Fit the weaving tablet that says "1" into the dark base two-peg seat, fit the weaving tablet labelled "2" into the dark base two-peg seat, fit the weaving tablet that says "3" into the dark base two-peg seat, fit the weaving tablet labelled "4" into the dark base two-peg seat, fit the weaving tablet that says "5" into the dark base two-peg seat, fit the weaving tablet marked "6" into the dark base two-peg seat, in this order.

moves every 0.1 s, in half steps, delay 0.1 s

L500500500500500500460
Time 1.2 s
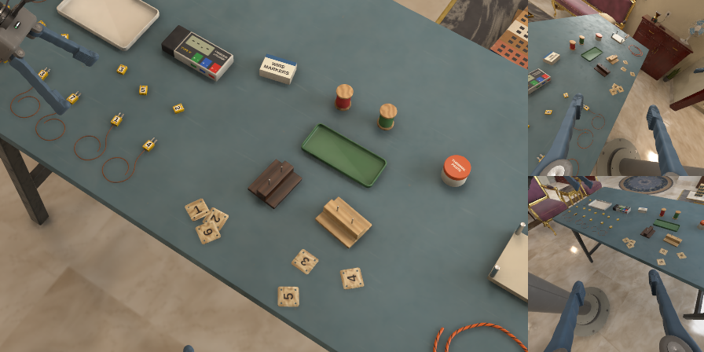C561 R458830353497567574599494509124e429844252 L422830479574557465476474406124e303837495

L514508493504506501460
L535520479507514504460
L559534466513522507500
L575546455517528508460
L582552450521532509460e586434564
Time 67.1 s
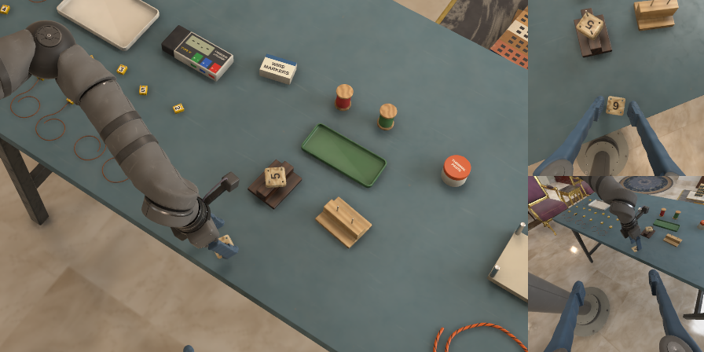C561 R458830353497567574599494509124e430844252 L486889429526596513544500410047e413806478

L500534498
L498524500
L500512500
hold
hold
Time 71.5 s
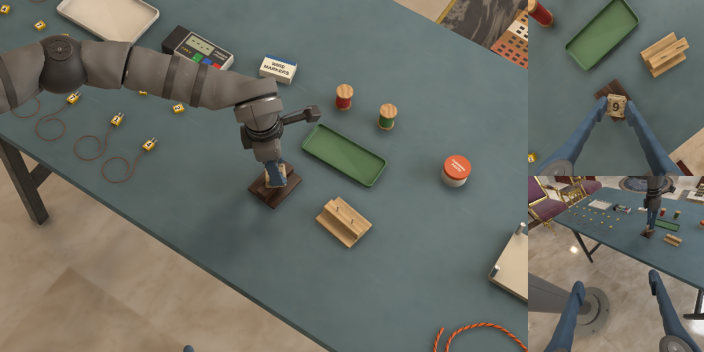C561 R458830353497567574599494509124e429844252 L512881463516599501507500400034e419801470

L500512500
L500512500
L500510500
L500508500
L500504500
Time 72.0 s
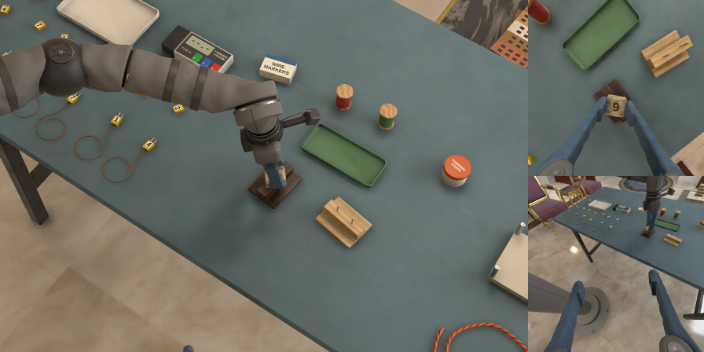C561 R458830353497567574599494509124e429844252 L511884463516599501507500400034e419803469

hold
hold
hold
L500500500500498500513
hold
hold
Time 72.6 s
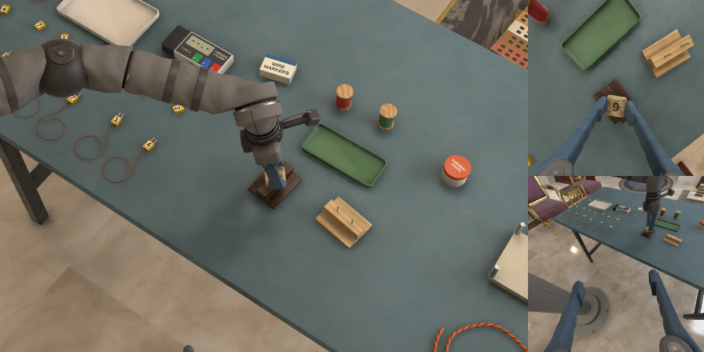C561 R458830353497567574599494509124e429844252 L511884463516599501508500400034e419803469

L500500500500500500500
hold
hold
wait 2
L500474500
L500448500501500496500
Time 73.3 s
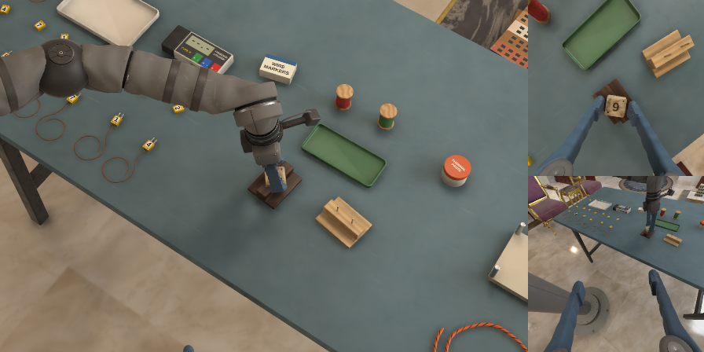C561 R458830353497567574599494509124e429844252 L511884463516599501508500400047e419803469

L492410498501498488500
L480392496503498478500
L451392491502496472500
L422408481503496468500
L397440475501496467500
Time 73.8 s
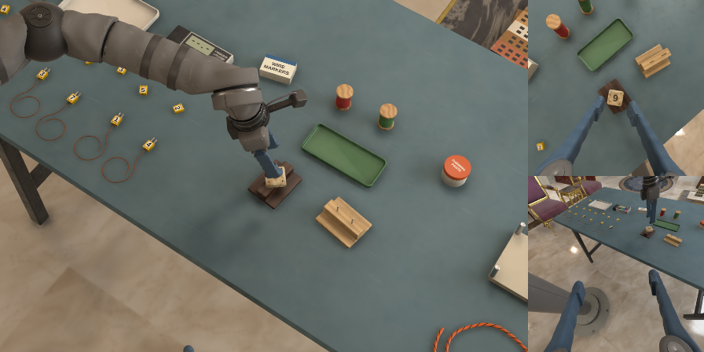C561 R458830353497567575599495509124e429844252 L508867462528596504509501400047e412794481

L388466471501496469500
L395488475499498475500
L414496479500498480500
L446500486
L471502492
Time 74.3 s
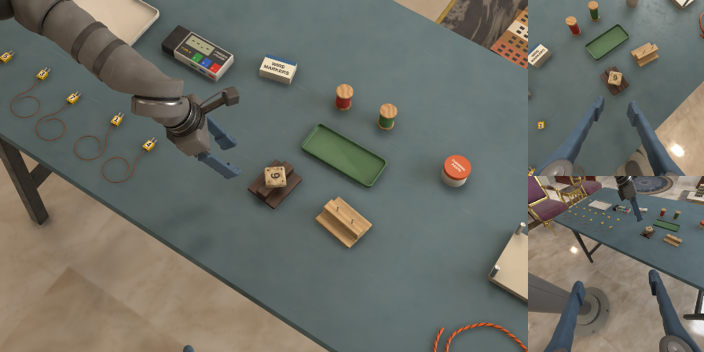C561 R458830353497567575599494509124e429844252 L488861458546589506512500401047e391791500

hold
hold
hold
hold
hold
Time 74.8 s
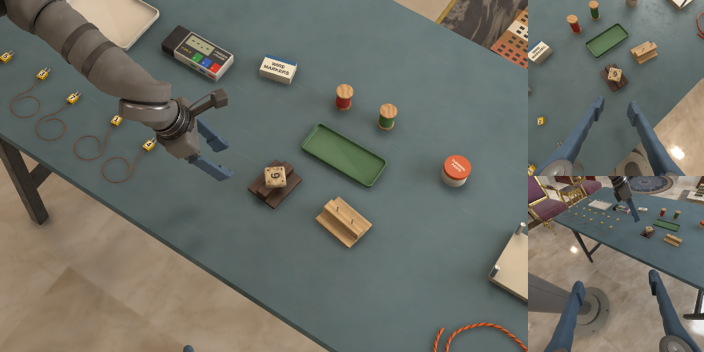C561 R458830353497567574599494509124e429844252 L486861457547588506512500401047e388791502

hold
hold
hold
hold
hold
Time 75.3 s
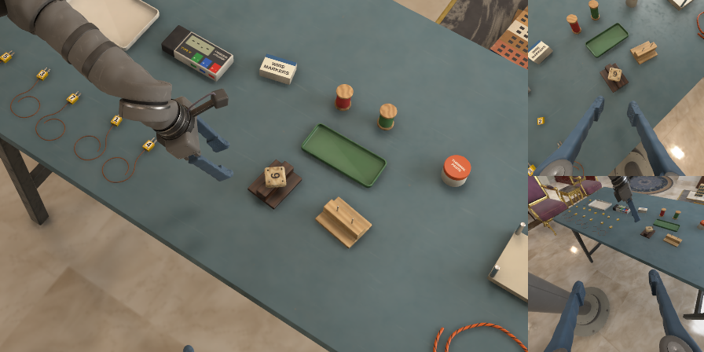C561 R458830353497567574599494509124e429844252 L486861457547588506512500401047e388791502

done
